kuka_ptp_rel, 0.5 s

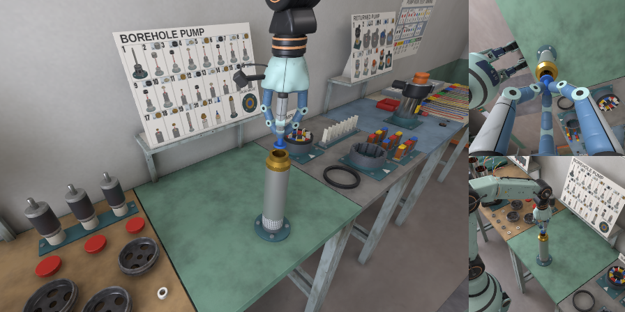R joints 3 -1 109 0 64 47, 384 -18 1114, 0 0 -100, 65 -76 0, 7, tips 0 -11 146, 10 6 146, -11 6 146. Torso joints 269. Base. Camera 75 308 1336, 70 -46 -55, -57 -82 -3

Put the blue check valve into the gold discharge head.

PTP_REL {A1 -0.02, A2 0.46, A3 3.05, A4 -0.04, A5 -4.51, A6 0.04}
GRIP(0.0)
